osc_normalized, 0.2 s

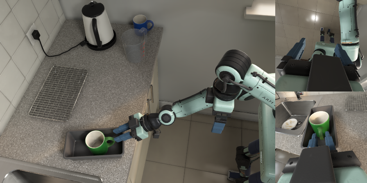R 676 177 96, 85 33 -41, 37 -93 0, 27. L 324 166 345, 0 0 -100, 0 -100 0, 94. Camera 414 606 1066, 19 -55 -81, -97 -22 -8

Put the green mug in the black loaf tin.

[-0.187, -0.083, 0.177, 0.004, -0.004, 0.010, 0.32, 0.000, 0.000, 0.000, 0.000, 0.000, 0.000, -1.00]
